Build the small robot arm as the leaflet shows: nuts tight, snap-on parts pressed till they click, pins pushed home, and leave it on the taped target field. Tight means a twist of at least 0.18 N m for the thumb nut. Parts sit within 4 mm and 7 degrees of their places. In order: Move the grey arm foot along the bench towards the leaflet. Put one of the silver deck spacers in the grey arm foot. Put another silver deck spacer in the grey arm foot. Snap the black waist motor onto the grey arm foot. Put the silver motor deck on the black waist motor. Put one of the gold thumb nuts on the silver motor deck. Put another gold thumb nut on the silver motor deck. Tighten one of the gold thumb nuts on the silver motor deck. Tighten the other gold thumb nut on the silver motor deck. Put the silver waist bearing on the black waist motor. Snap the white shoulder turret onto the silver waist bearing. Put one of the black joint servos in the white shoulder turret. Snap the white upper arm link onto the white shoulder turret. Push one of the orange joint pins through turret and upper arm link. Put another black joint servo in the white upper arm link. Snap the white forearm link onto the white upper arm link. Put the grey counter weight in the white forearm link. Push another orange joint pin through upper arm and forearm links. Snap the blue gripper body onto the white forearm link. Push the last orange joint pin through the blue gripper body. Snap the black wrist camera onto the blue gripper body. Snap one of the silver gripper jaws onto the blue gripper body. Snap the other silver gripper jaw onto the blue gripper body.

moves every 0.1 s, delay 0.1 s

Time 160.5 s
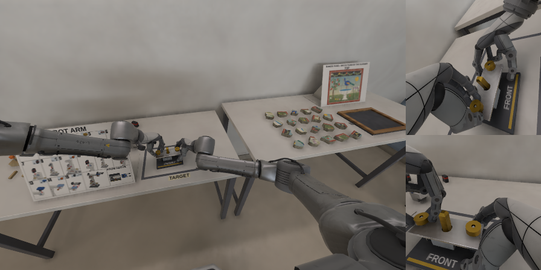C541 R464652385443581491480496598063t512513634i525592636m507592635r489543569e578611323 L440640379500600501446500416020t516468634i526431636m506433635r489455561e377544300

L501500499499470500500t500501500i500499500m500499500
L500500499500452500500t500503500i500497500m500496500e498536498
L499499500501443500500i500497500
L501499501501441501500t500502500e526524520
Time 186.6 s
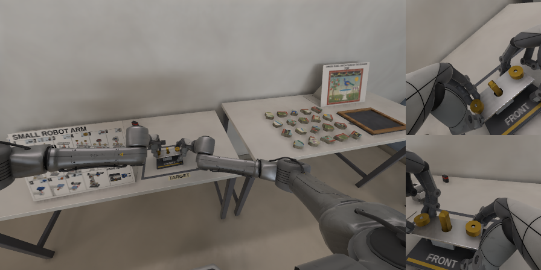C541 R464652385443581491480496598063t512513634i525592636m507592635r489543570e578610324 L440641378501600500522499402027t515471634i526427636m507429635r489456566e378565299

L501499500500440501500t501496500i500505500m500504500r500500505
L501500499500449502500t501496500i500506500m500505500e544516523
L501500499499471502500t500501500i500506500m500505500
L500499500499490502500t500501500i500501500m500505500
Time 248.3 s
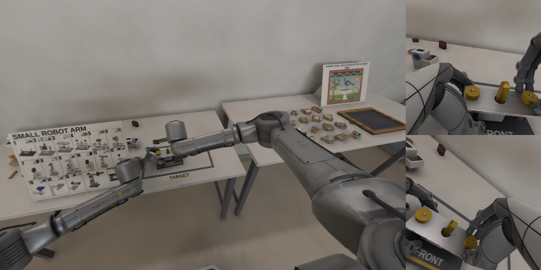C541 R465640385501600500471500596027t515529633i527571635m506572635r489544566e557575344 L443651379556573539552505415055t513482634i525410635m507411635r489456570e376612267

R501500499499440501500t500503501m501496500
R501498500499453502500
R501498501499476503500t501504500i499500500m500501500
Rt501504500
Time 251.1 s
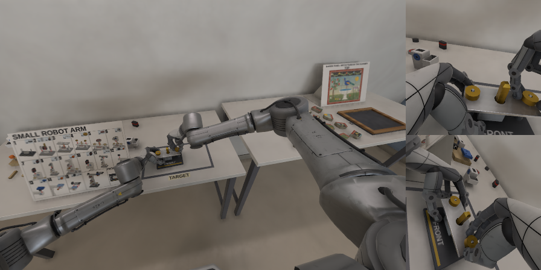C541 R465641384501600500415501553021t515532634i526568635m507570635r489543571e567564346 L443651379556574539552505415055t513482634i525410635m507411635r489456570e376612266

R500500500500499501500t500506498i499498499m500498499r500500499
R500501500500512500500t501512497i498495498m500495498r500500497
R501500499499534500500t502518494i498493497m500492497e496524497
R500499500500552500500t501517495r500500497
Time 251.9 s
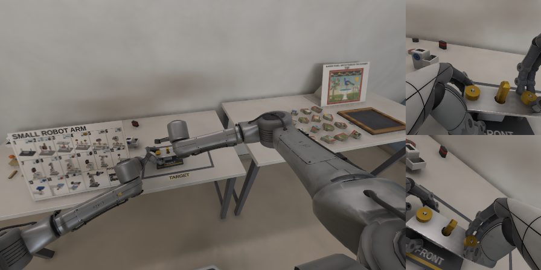C541 R465640384499600499490500599017t516534634i526567635m506567634r489543566e559575344 L443651379556573539552505415055t513482634i525410635m507411635r489456570e376612267

R500499500500559498500t501516495m500494498r500501497
R501499499501547498500t501517495r500501497e450510490
R501499499501525498500t501517495
Rt501516495r500501498
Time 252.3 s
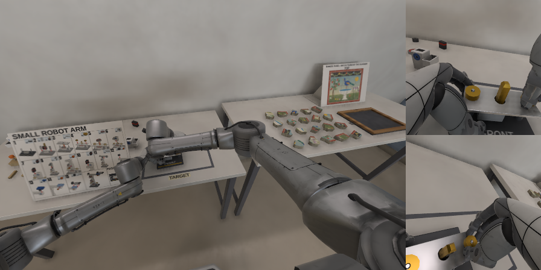C541 R465641384499600500558501582017t516534634i526567635m506567635r489544562e539581341 L443651379556573539552505415055t513482634i525410635m507412635r489456570e376612267

Rt501516495
Rt501516495r500502499
Rt500508498i499496499m500497499r500501500
Rt500500501i500499500m500499500r500499501
Rt500499500i500501500m500501500
R501500500500499500500
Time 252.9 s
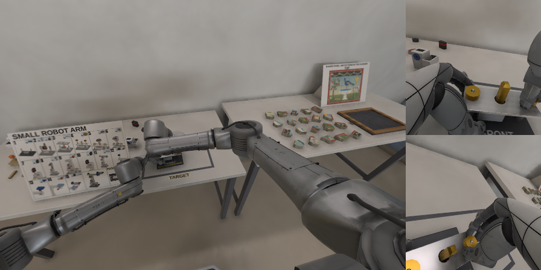C541 R465640384500600500559500580019t516532635i526567636m506568635r489545561e536581340 L443651379556573539552505415055t513482634i525410635m507412635r489456570e376612267

R501500500500487500500t500500499i500501499m500501499
R501500500500466500500t500499500i500501500m500501500
R501499500500449501500t500497500i500504500m500504500
R502499500500442501500i500503500m500504500e555484509
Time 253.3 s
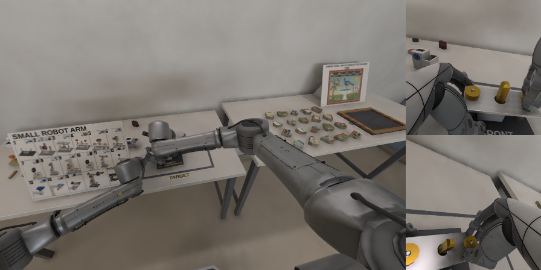C541 R465641384501600500533499595022t515531634i526569635m506569635r489545562e542580342 L443651379556573539552505415055t513482634i525410635m507412635r489456570e376612267

R501499500500440501500i500503500m500502500r500500501
R501499500499440501500m500501500r500499505e546478504
R501499499499440501500t501504500i500497500m501497500r500499510
R501499499499441501500t501505500i500496500e524465504
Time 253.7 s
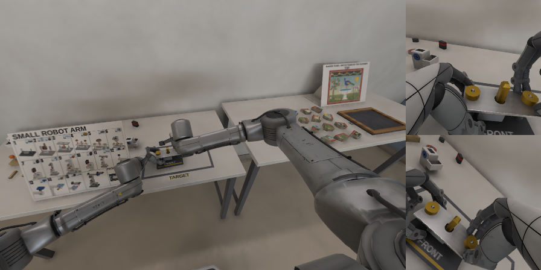C541 R465641384501600500452501588027t515529634i526573635m506572635r489544565e561573345 L443651379556573539552505415055t513482634i525410635m507411635r489456570e376612267

R501499500500453502500i499495500m501496500
R500498501500476502500t501504500i500496500m500501500r500500501
R500498501t500501500i499500500m500501500
R500499500499499501500t500507498i499497499m499498499r500500499
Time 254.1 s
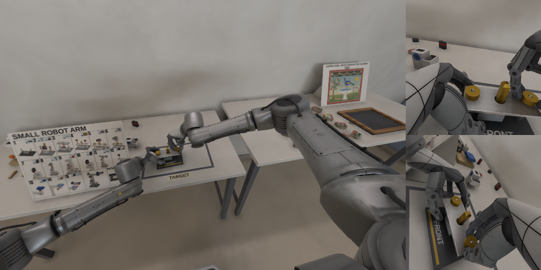C541 R465641384501600501414500552021t515532634i526568636m507570635r489544571e567562346 L443651379556573539552505415055t513482634i525410635m507411635r489456570e376612267

R500500500499512501500t501513496i499495498m499494498r500500497
R500500500499534500500t501509497i500496499m500496499
R500499500500552500500t500507498m500499500r500500497
R500499500501559500500t500508498i499495499m500498500r500500497e471528497
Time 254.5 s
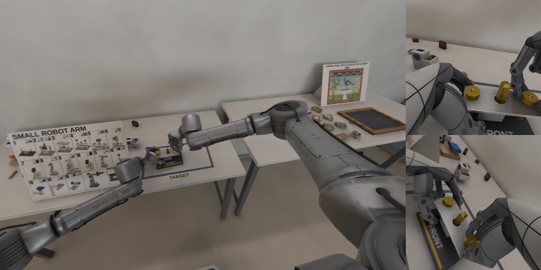C541 R465641384500600499433501574019t516534634i526569635m507568634r489544569e567566345 L443651379556574539552505415055t513482634i525410635m507411635r489456570e376612267

R499499500501559500500t500510497m500497499r500500497
R499499500501559499500t501512497i498494498m500496499r500500497
R500499500501560499500t501514496i499494498m500496498r500501497e444518493
R500499500501560499500t501516495i499493498m500495498r500501497
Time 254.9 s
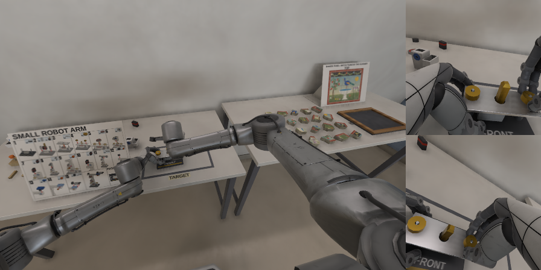C541 R465641384499600499510501599018t516533634i526568635m507568634r489544565e554577344 L443651379556573539552505415055t513482634i525410635m507411635r489456570e376612267

R500499500500547498500t500508498i499496499m500498499r500500499
R501499500500524498500t500499500i500501500m500501500r500499502
R501499500
Rt500499500i500501500m500501500
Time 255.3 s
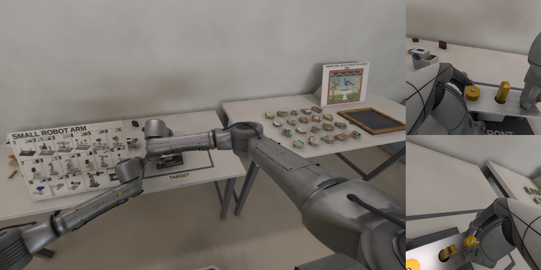C541 R465640384499600500559501581020t515532634i526569635m507568634r489544564e537582340 L443651379556573539552505415055t513482634i525410635m507412635r489456570e376612267

R501499500500487500500i500501500m500501500e510494504
R500499500500466500500t500499500i500502500m500502500
R501499500500449500500t500498500i500503500m500503500e548484511
R502500500500442500500
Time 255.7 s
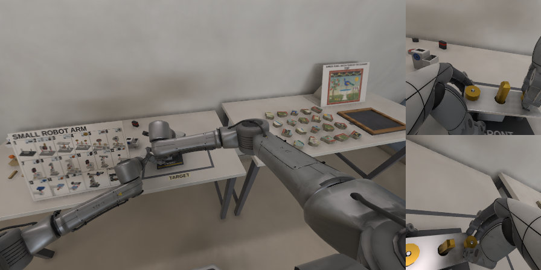C541 R465641384500600500533500595023t515531634i526571635m507570634r489543565e542580342 L443651379556573539552505415055t513482634i525410635m507411635r489456570e376612267

R502500500500441501500i500501500m500501500e553482506
R501500499500440501500t500499500i500501500r500500501
R501499499499440501500t501504500i500497500m500499501r500500506e538475503
R501500499498440501500t501505500i500495500m500497501
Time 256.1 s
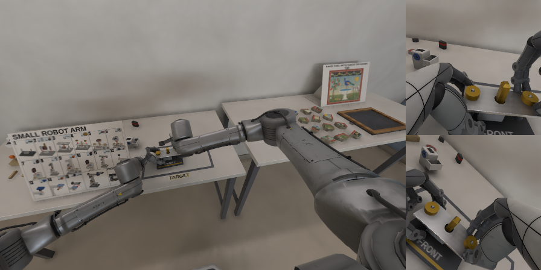C541 R465641384502600501452500588027t515529634i526573635m507572634r489543566e561573345 L443651379556573539552505415055t513482634i525410635m507411635r489456570e376612267

R501498500499454502500m500497501e511468504
R501498501500477503500t500499500i500495500m500495500
Ri500495500m500499500
R501500500499499501500t501505499i499499500m500499499
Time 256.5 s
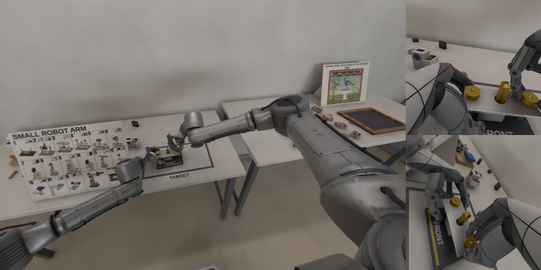C541 R465640384500600501415500552021t515531634i526567636m507569636r489543571e567562346 L443651379556573539552505415055t513482634i525410635m507411635r489456570e376612267

R501501499499511500500t501513497i499497498m500497498r500500498
R501501499499534500500t502518495i498494497m500493497r500500497
R500500499500552500500t502518494i499492497m500493497r500500497e485533496
R499499500501559500500t501516495i498491497m500492497r500500497
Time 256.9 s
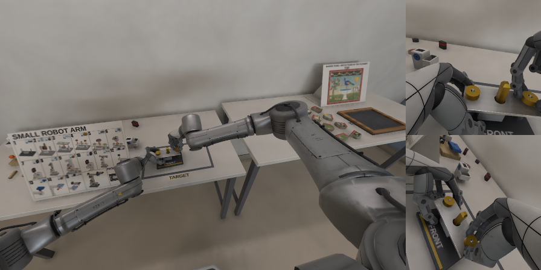C541 R465641384500600499433501574018t516534634i526568635m507569635r489544569e567566345 L443651379556574539552505415055t513482634i525410635m507411635r489456570e376612267

R499499500501560500500t501515495r500500497e459523497
R499499501501559500500t501515496r500500497
R500499501501559499500t501515496r500500497e444517493
R500499500500560498500t501516495i499492498m500494498r500501497
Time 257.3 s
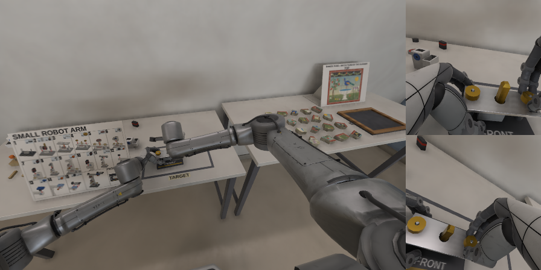C541 R465641384498600499511501599017t516533634i525567635m507567635r489544565e554577344 L443651379556573539552505415055t513482634i525410635m507411635r489456570e376612267

R500499499500547498500t501509498i500496499m500497499r500500499
R501499499501524498500t500501500i500501500m500501500r500500502
R501499500501506499500t500499500
Ri499501500m500501500
